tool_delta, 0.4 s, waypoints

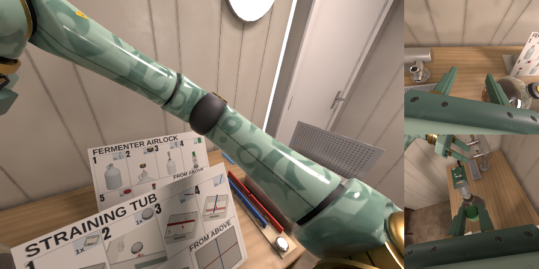R -343 84 129, -66 70 -27, -37 1 93, 25. L -621 183 25, -10 65 75, 99 0 13, 60. Base. Head -38 28. Camera 523, 0 47 88, 100 0 0

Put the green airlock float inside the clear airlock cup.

R527484524510501490488 L500500500500500500500
